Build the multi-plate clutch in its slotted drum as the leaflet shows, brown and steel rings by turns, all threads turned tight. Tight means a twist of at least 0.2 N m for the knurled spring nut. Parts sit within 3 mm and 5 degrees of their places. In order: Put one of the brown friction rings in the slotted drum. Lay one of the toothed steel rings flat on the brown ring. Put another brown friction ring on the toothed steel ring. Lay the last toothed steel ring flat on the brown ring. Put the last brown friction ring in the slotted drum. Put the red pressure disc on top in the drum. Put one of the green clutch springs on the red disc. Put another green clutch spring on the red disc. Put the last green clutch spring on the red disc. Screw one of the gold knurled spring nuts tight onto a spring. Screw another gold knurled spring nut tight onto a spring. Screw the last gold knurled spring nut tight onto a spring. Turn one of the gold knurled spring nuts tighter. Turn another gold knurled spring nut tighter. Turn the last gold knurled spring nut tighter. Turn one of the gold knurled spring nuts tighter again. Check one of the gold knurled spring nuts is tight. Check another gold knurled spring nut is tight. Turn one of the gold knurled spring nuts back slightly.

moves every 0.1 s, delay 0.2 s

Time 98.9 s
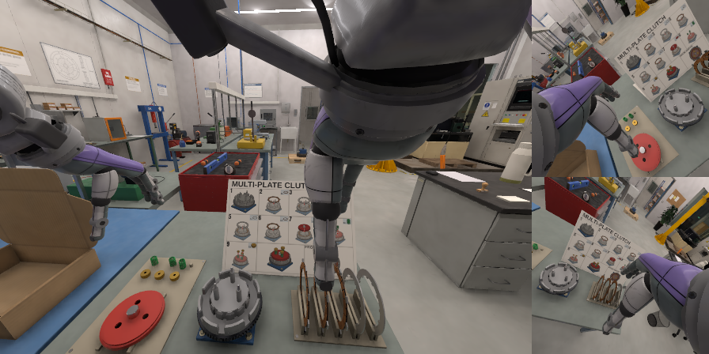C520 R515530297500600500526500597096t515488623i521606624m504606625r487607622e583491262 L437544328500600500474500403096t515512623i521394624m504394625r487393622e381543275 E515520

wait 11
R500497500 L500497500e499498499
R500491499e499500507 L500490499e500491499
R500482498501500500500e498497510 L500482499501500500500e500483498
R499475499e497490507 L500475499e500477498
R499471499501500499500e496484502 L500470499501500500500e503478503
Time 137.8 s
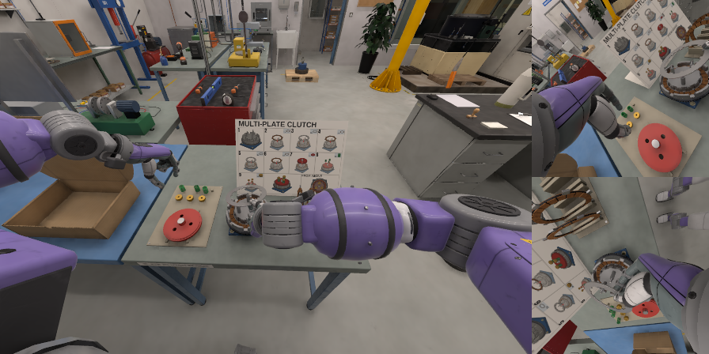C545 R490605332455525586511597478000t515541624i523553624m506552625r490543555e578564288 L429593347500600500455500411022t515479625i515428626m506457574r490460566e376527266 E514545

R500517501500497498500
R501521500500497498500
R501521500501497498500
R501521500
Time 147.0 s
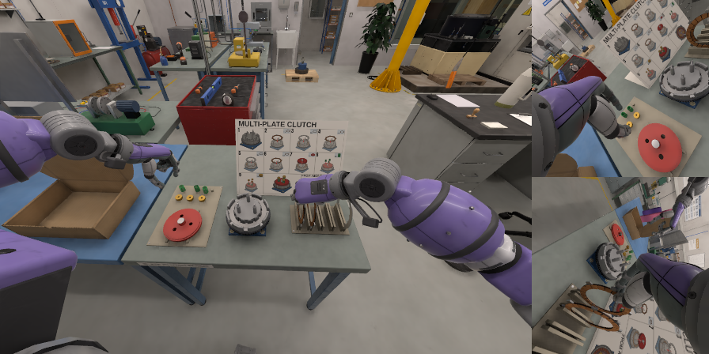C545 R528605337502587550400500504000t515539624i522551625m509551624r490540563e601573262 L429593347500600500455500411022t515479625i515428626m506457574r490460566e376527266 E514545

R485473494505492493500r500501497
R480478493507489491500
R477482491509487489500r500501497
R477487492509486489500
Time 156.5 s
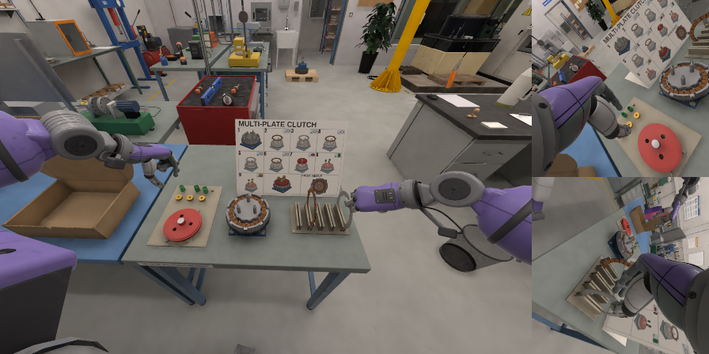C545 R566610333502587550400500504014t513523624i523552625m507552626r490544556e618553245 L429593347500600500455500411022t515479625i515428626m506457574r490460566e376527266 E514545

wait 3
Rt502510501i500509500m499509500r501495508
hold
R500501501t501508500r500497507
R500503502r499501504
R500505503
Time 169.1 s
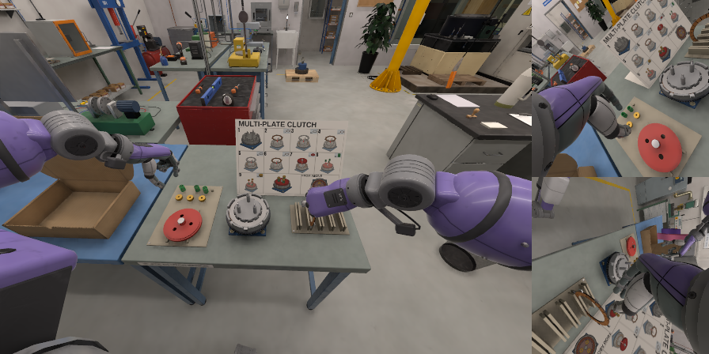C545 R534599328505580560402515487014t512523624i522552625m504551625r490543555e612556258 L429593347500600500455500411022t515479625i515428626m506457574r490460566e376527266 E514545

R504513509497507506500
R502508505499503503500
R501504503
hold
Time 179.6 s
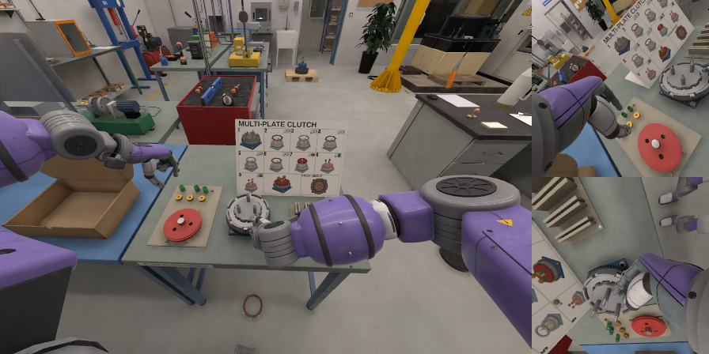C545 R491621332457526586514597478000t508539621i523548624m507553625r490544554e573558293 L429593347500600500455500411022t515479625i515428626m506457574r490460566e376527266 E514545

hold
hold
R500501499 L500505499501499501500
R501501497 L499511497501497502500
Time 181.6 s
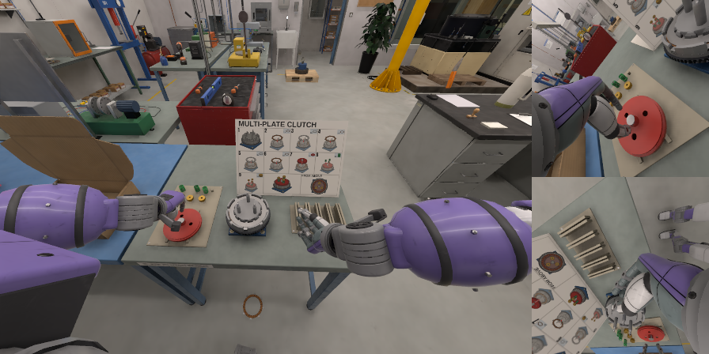C545 R528610325457526586514596478012t513523624i523548624m507552624r490544554e606541273 L426629339479597506487503401022t515479625i515428626m506457574r490460566e379543274 E514545

R533494504e517494470
R521496503e510498481
R510498502e504499491
Re501499497
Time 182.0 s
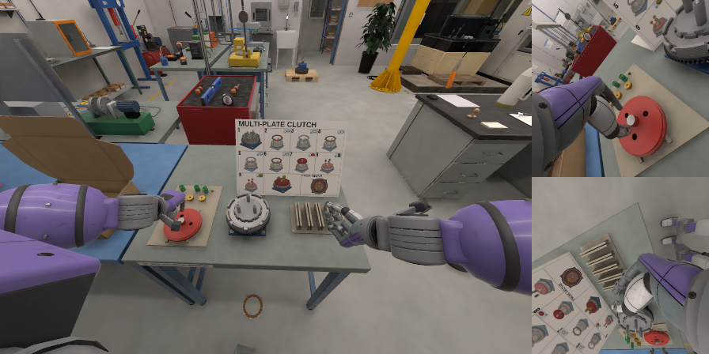C545 R546607326457526586514597478012t513523624i523548624m507552624r490544554e616535258 L426629339478597506487504401022t515479625i515428626m506457574r490460566e379544274 E514545

R500500500
hold
hold
hold
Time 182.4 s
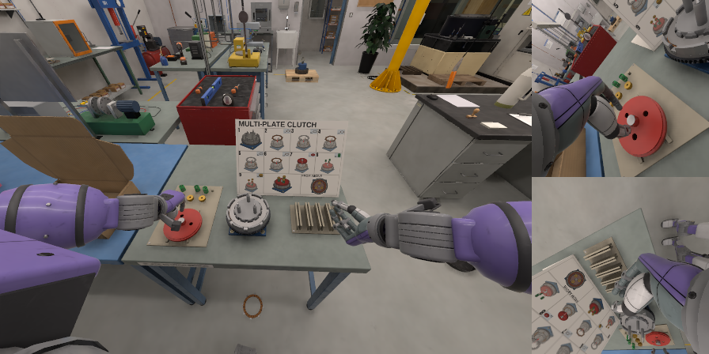C545 R548606327457526586514596478012t513523624i523548624m507552624r490544554e617535255 L426629339478597506487503401022t515479625i515428626m506457574r490460566e379544274 E514545

L500495500
L500489500
L500478500
L500469500
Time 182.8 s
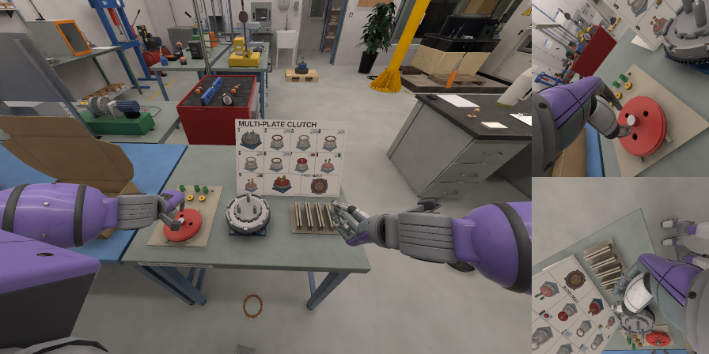C545 R548606327457526586514596478012t513523624i523548624m507552624r490544554e617535255 L426627339479597506487503401022t515479625i515428626m506457574r490460566e379543274 E514545

L500460500
L500455500
L500456500
L501463500
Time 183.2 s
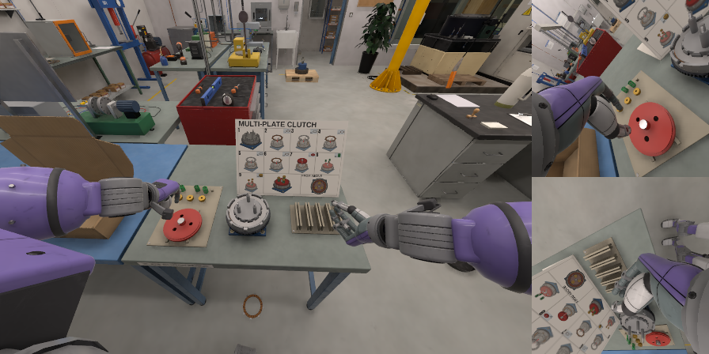C545 R548606327457526586514596478012t513523624i523548624m507552624r490544554e617535255 L426614339478597506487504401022t515479625i515428626m506457574r490460566e378536272 E514545

L501473500
Re500501500 L500483500e499498495
L499492500
hold
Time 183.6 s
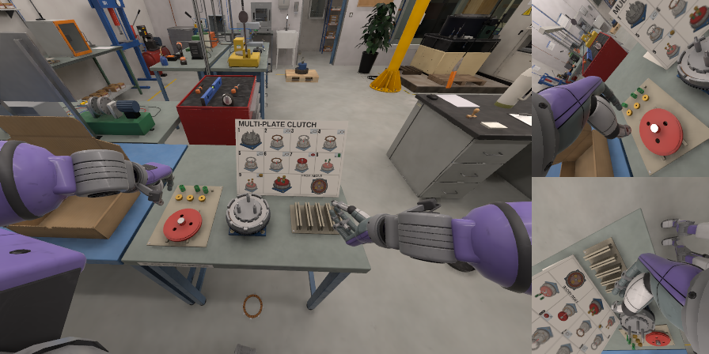C545 R548606327457526586514596478012t513523624i523548624m507552624r490544554e617535255 L426600339478597506487503401022t515479625i515428626m506457574r490460566e377529268 E514545

L500501500
hold
hold
L500500500 B498500496
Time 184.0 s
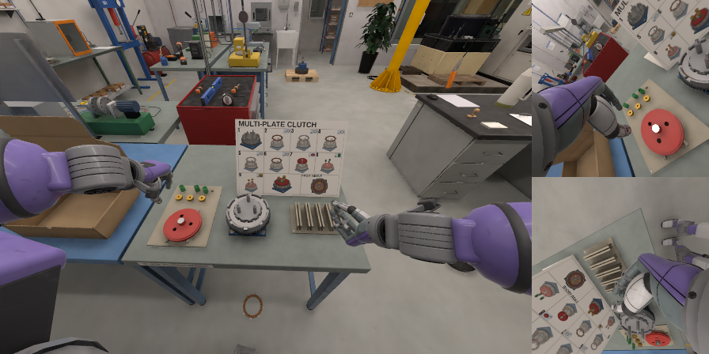C545 R548606327457526586514596478012t513523624i523548624m507552624r490544554e617535255 L426599339478597506487503401022t515479625i515428626m506457574r490460566e376529266 E514545

B494500489
B490500481
B486500473
B483500465
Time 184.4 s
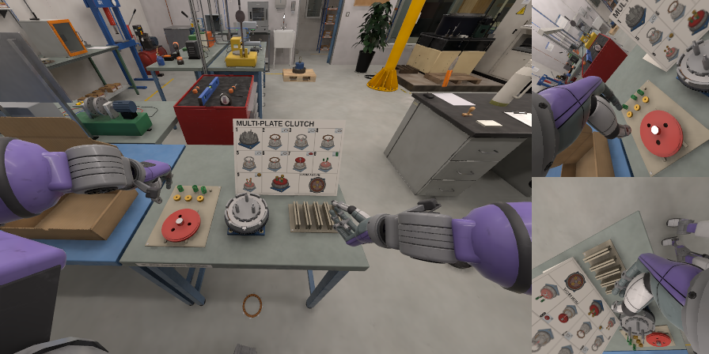C545 R548606327457526586514596477012t513523624i523548624m507552624r490544554e617535256 L426599338478597506487503401022t515479625i515428626m506457574r490460566e376529266 E514545

B479500457
B475500451
B471500445
B469501439
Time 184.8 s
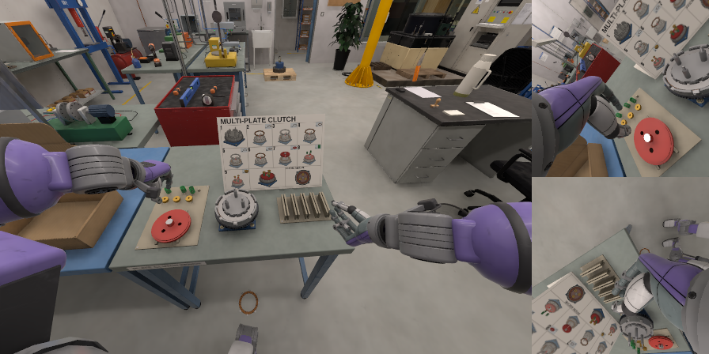C545 R548606327457526586514596478012t513523624i523548624m507552624r490544554e617535258 L426599338478597506487503401022t515479625i515428626m506457574r490460566e376529265 E514545

B466501433
B463501427
B462501424
B460502420
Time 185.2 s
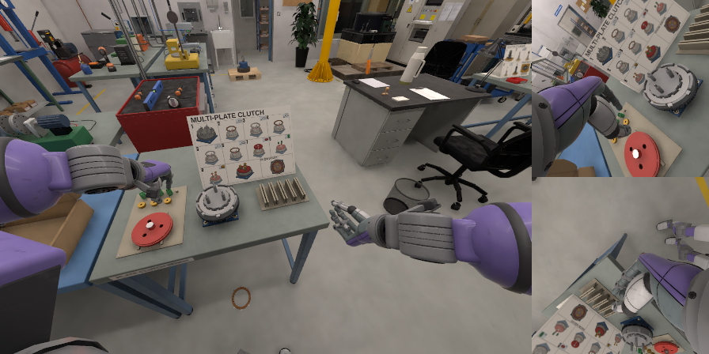C545 R548606327457526586514596478012t513523624i523548624m507552624r490544554e617535260 L426599338478597506487503401022t515479625i515428626m506457574r490460566e376529265 E514545

B458502416
B456502413
B455502411
B455502412
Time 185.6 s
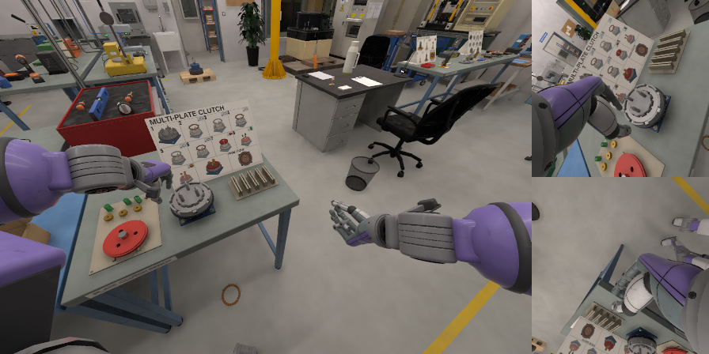C545 R548606327457526586514596478012t513523624i523548624m507552624r490544554e617535261 L426599338478597506487503401022t515479625i515428626m506457574r490460566e376529265 E514545

B456502413
B456503413
B458502416
B458502417
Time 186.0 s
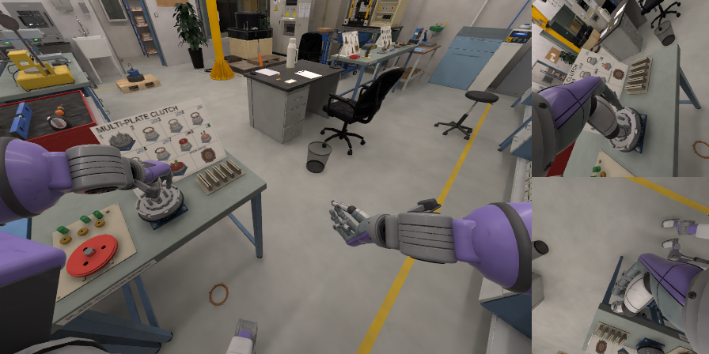C545 R548606327457526586514596478012t513523624i523548624m507552624r490544554e617535261 L426599339478597506487503401022t515479625i515428626m506457574r490460566e376529265 E514545

B460502421
B462502425
B464501428
B466501432
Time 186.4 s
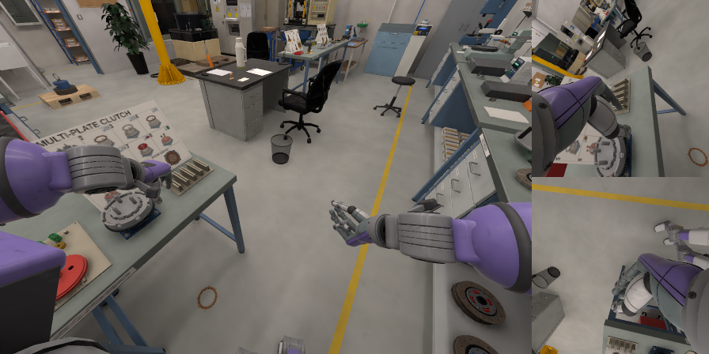C545 R548606327457526586514597478012t513523624i523548624m507552624r490544554e617535260 L426599339478597506487503401022t515479625i515428626m506457574r490460566e376529266 E514545

B469501439
B472500445
B476500452
B480500459
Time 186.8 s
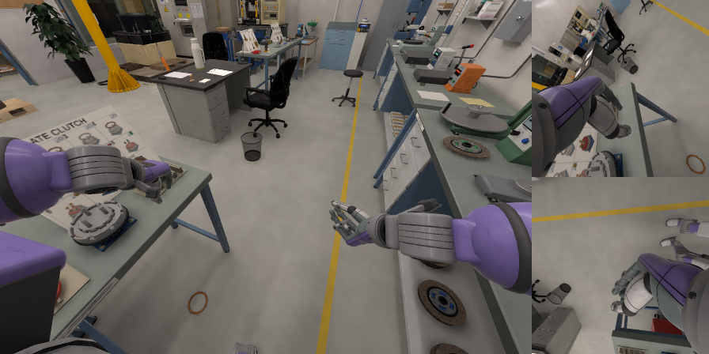C545 R548606327457526586514596478012t513523624i523548624m507552624r490544554e617535259 L426599339478597506487503401022t515479625i515428626m506457574r490460566e376529266 E514545

B484500468
B488500475
B491500483
B495500491
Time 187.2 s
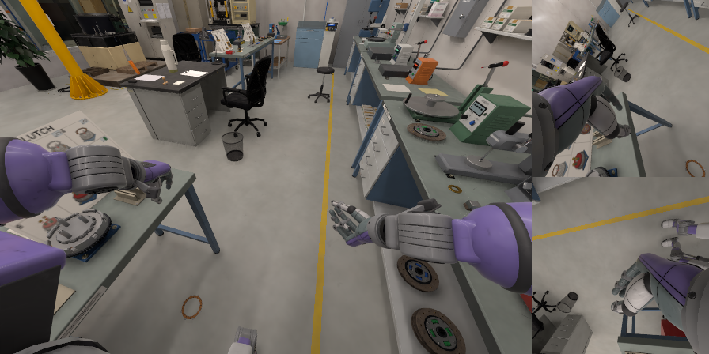C545 R548606327457526586514596478012t513523624i523548624m507552624r490544554e617535257 L426599339478597506487503401022t515479625i515428626m506457574r490460566e376529266 E514545

hold
hold
hold
R500500501
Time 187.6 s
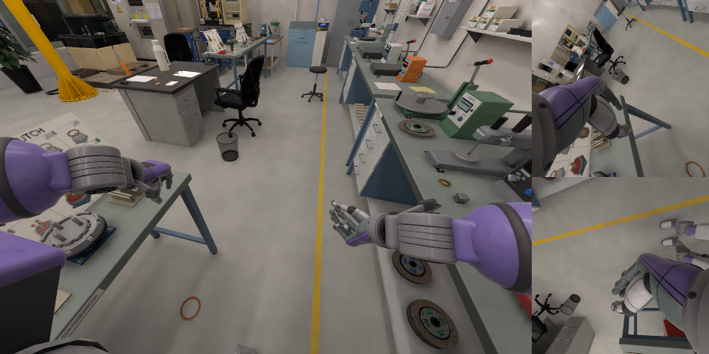C545 R548606327457526586514596478012t513523624i523548624m507552624r490544554e617535255 L426599339478597506487503401022t515479625i515428626m506457574r490460566e376529267 E514545

R498499503
R496499507501500501500
R493499513502500502500e497509506
R490498518503501503500e496514507
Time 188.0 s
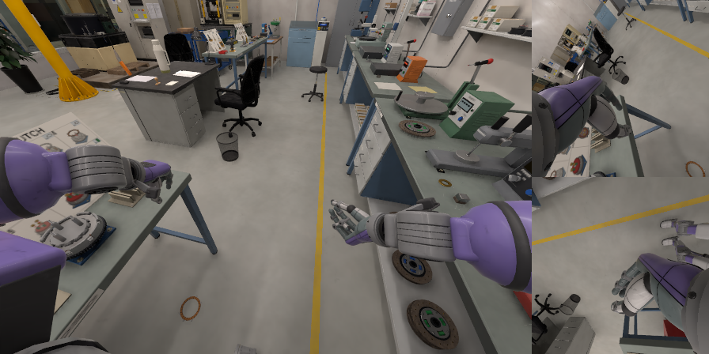C545 R548606328457526586514597478012t513523624i523548624m507552624r490544554e617535256 L426599339478597506487503401022t515479625i515428626m506457574r490460566e376529267 E514545

R488497522503502504500e494516510
R485495527504502506500e492517512
R483495531504503507500e490522514
R481494534504504509500e488526513
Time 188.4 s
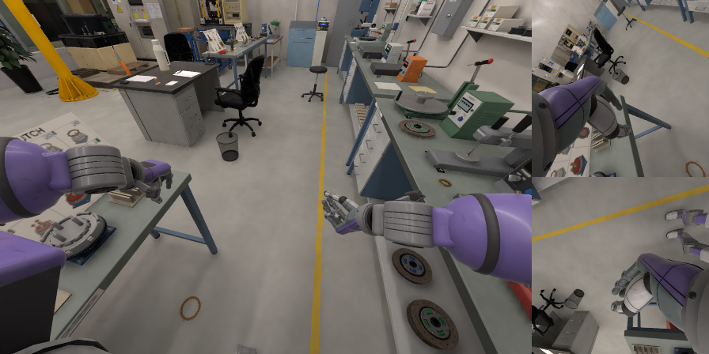C545 R544605336457521588509598481012t513523624i523548624m507552624r490544554e615539259 L426599339478597506487503401022t515479625i515428626m506457574r490460566e376529267 E514545

R481494535503505511500e486530512
R482492536503507513500e484534510
R485494537502510515500e482538509
R491496537502512517500e480541505
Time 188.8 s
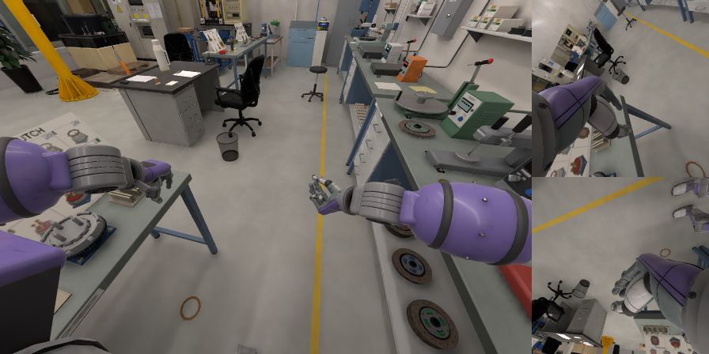C545 R536602350460510591494599486012t513523624i523548624m507552624r490544554e610549265 L426599339478597506487503401022t515479625i515428626m506457574r490460566e376529267 E514545

R497500536500514519500e478543501
R505506533498516520500e476544497
R513514529496518521500e474545493
R522523523495519520500e474544488
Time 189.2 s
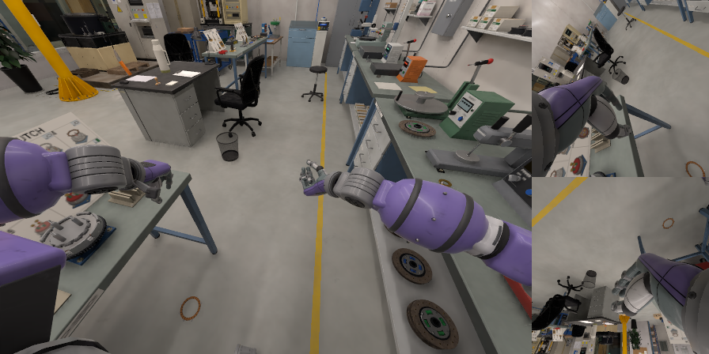C545 R534600365476502597468594490012t513523624i523548624m507552624r490544554e602565268 L426599339478597506487503401022t515479625i515428626m506457574r490460566e376529267 E514545

R530533516493521520500e473543483
R537545508491522521500e472541479
R542554499489523519500e473537477
R549564489487524517500e474534475
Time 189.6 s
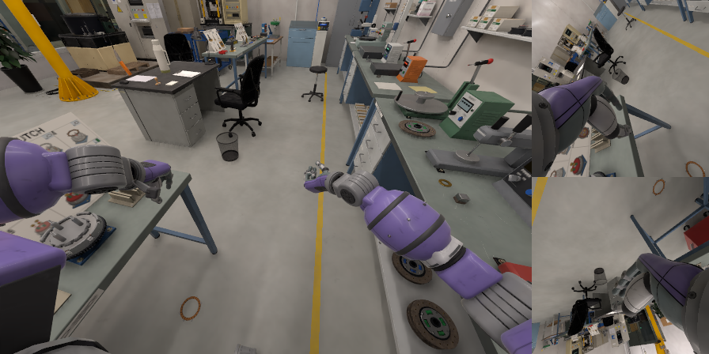C545 R544611374502508600440580495012t513523624i523548624m507552624r490544554e591583264 L426599339478597506487503401022t515479625i515428626m506457574r490460566e376529267 E514545

R552569478486524513500e477529474
R554575467484524510500e478525473
R549574459483523507500e480521475
R542568455484520506500e483517478
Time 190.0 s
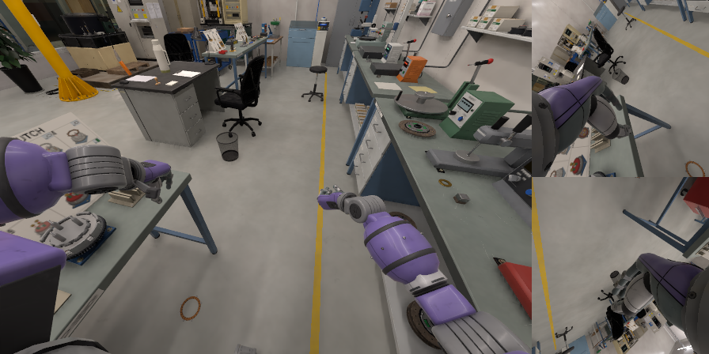C545 R566638368530529591423564505012t513523624i523548624m507552624r490544554e581596254 L426599339478597506487503401022t515479625i515428626m506457574r490460566e376529267 E514545

R534560454486517505500e486513480
R526551456488514504500e488510483
R518540463490511503500e490507486
R511527474493508502500e493505491
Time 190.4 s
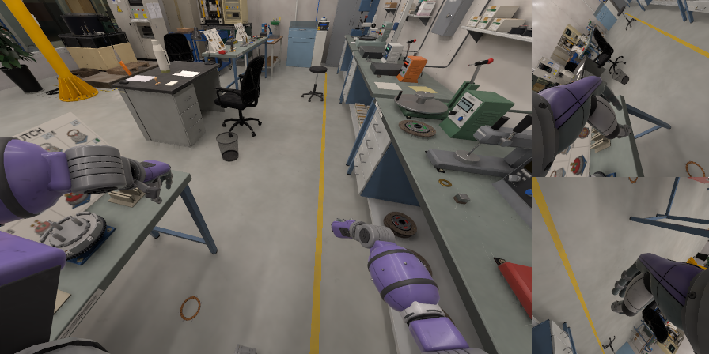C545 R583666349548550572420559512012t513523624i523548624m507552624r490544554e574603245 L426599339478597506487504401022t515479625i515428626m506457574r490460566e376529267 E514545

R506515484495505501500e496503495
R503505494e498501498
hold
hold
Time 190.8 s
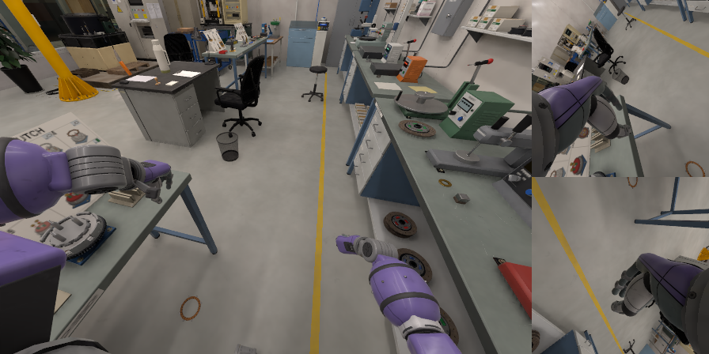C545 R587676339553558562420558515012t513523624i523548624m507552624r490544554e571605241 L426599339478597506487503401022t515479625i515428626m506457574r490460566e376529267 E514545

hold
L500501501
L501502504
L503505508501500500500
L506509514502501500500
L508514519503501500500
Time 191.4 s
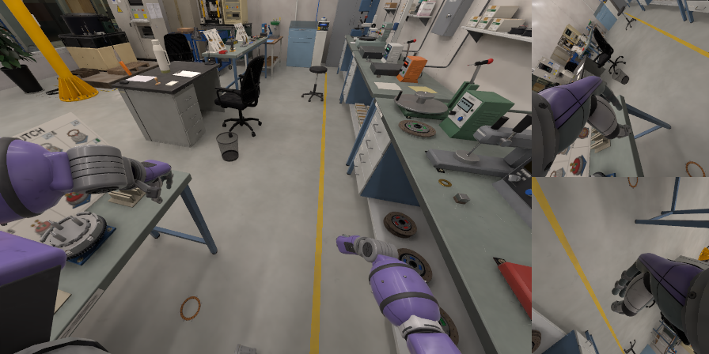C545 R587676339553558562420558515012t513523624i523548624m507552624r490544554e571605241 L426599339478597506487503401022t515479625i515428626m506457574r490460566e376530267 E514545

L510518524503500500500
L513523526503499499500
L516529528504499499500e513538522
L518535527504498498500e517545520
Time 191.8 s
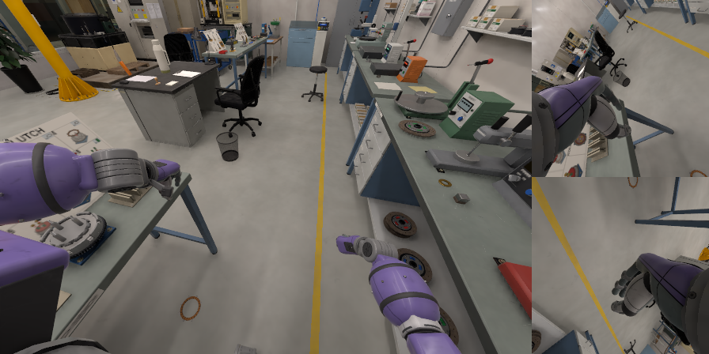C545 R587676339553558562420558515012t513523624i523548624m507552624r490544554e571605241 L429604347479597509486507401022t515479625i515428626m506457574r490460566e378537274 E514545

L518543523503496498500e520551516
L519548520502494498500e525554512
L519555513501492497500e529557506
L516557508501488495500e531557498
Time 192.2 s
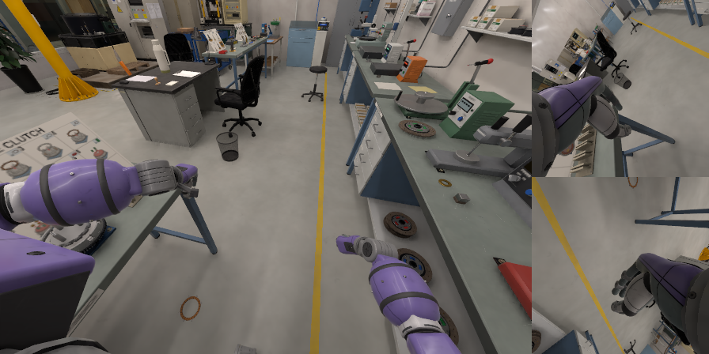C545 R587676339553558562420558515012t513523624i523548624m507552624r490544554e571605241 L436618358481597513490511401022t515479625i515428626m506457574r490460566e385554282 E514545

L510561504501480492500e535559491
L499557501502469488500e537556483
L487558494503459484500e538553475
L475562483503453484500e538547469
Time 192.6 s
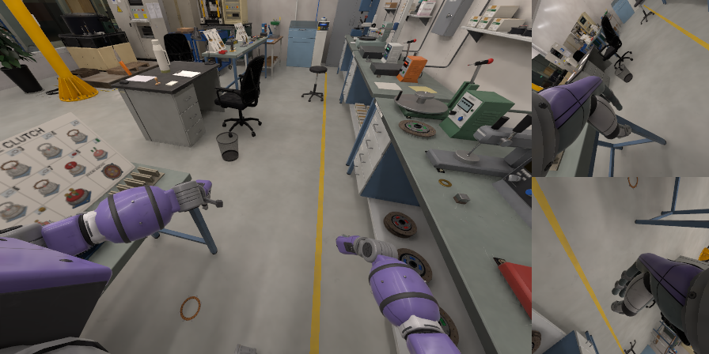C545 R587676339553558562420558515012t513523624i523548624m507552624r490544554e571605241 L443642362486598510508511401022t515479625i515428626m506457574r490460566e398578282 E514545

L467565468502451487500e537541465
L465567452500451490500e537535463
L466566438498455494500e534528462
L470561429496459498500e532522463
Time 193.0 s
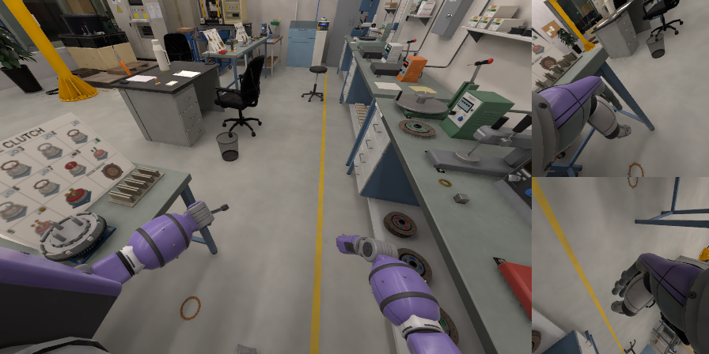C545 R587676339553558562420558515012t513523624i523548624m507552624r490544554e571605241 L435667355502600509567505426022t515479625i515428626m506457574r490460566e413597271 E514545

L474554425495464500500e529517466
L480544428495470502500e525512470
L486533437496476503500e520508476
L491524449496482503500e515505482
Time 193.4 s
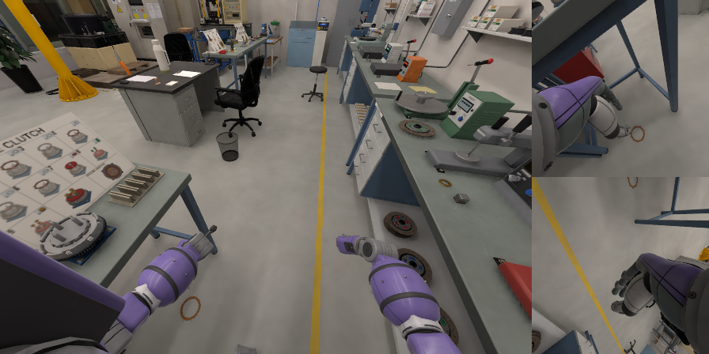C545 R587676339553558562420558515012t513523624i523548624m507552624r490544554e571605241 L423692328504600505597497475022t515479625i515428626m506457574r490460566e426607256 E514545

L494515466497488502500e510503489
L497506485
hold
hold
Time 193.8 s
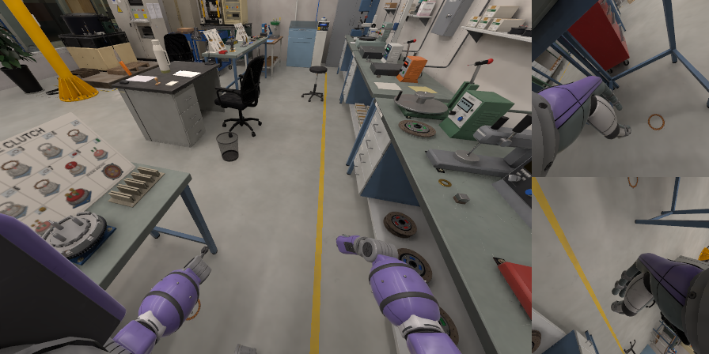C545 R587676339553558562420558515012t513523624i523548624m507552624r490544554e571605241 L418703307501600501600499501022t515479625i515428626m506457574r490460566e432609248 E514545

L500500500
Lt500501500i500498500
Lt499509501i499489501
L500500501500499500500t499521501i499478501
Lt500527499i500472498
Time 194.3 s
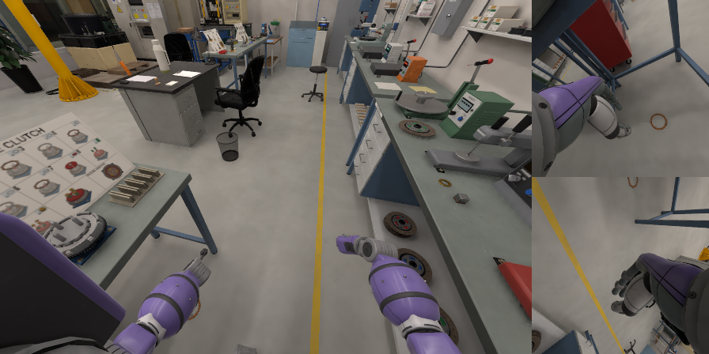C545 R587676339553558562420558515012t513523624i523548624m507552624r490544554e571605241 L418703305500600500600500502023t515479625i515427626m506457574r490460566e432609247 E514545

Lt501524497i501479496
Li501489497
hold
hold
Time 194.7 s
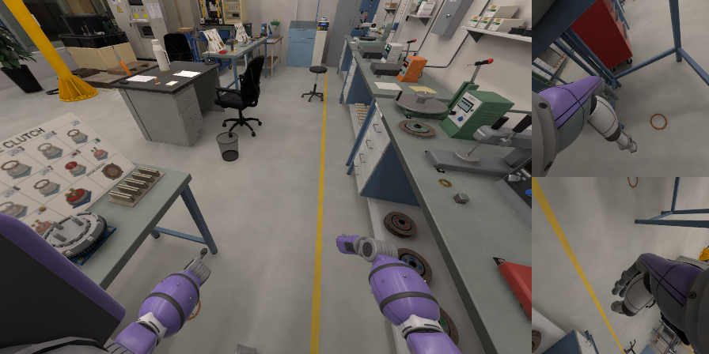C545 R587676339553558562420558515012t513523624i523548624m507552624r490544554e571605241 L418703306500600500600500503067t515508624i515397624m506457574r490460566e433609247 E514545

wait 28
R500501500 L500501499
R500505499e503502499 L500503497499500500500
R499510497499500500500e507506499 L499508496e505507497
R499516495e510510498 L499512495499500500500e507511497
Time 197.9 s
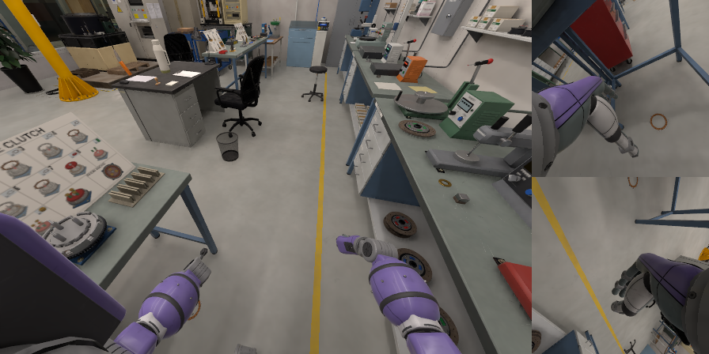C545 R587676339553558562420558515012t513523624i523548624m507552624r490544554e571605241 L418703305500600500600500503072t515512623i515395623m506457574r490460566e433609247 E514545

R500518497499500500500e511515498 L500516497499500501500e507515497
R500520499e512520499 L500519498e506520498
R499524499e512524499 L500524499e507523498
R500524501e511523500 L500525501e507524500
